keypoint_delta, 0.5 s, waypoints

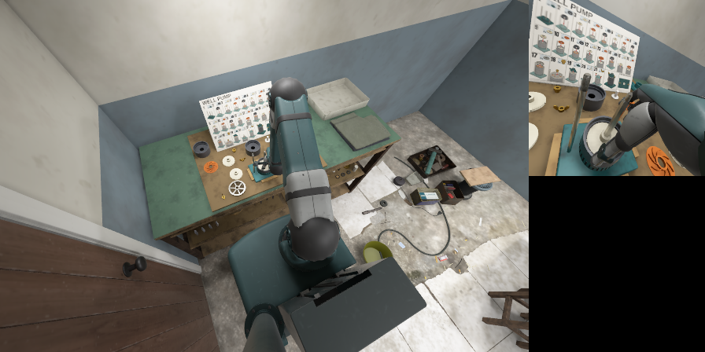R 3 869 608, -30 93 20, 21 -14 97, 70, tips 15 -11 123, 15 105 124, 7 44 74. Base. Head -24 60. Camera 983, 0 86 50, 100 0 0

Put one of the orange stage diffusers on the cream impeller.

R500475500505497523495504478t500514501i500482497m500500500 B500500500
